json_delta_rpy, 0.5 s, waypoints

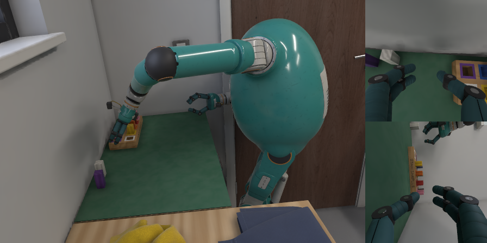R 367 -28 889, 75 66 2, -2 -1 100, 23, tips 0 -20 146, 12 19 147, -12 20 147. L 523 385 908, 50 24 -83, 45 -89 1, 38, tips 0 28 146, 12 -27 147, -12 -26 147. Base. Camera -184 1209 1415, 40 -82 -41, -91 -40 -10

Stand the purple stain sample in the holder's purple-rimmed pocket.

{"right": {"position": {"x": 0.1, "y": -0.1, "z": -0.2}, "thumb": {"thumb_x": 0.0, "thumb_y": -0.6, "thumb_z": 0.6}, "index": {"index_x": 0.0, "index_y": 0.4, "index_z": 0.2}, "middle": {"middle_x": 0.0, "middle_y": 0.3, "middle_z": 0.0}}, "left": {"position": {"x": -40.9, "y": 162.8, "z": -8.6}, "rotation": {"roll": 0.4, "pitch": 0.4, "yaw": 1.7}, "thumb": {"thumb_x": 0.0, "thumb_y": 0.1, "thumb_z": 0.0}, "index": {"index_x": 0.0, "index_y": -0.1, "index_z": -0.1}, "middle": {"middle_x": 0.0, "middle_y": -0.1, "middle_z": -0.1}}, "base": {"forward": -0.3, "left": 0.1, "turn_left": 0.0}}
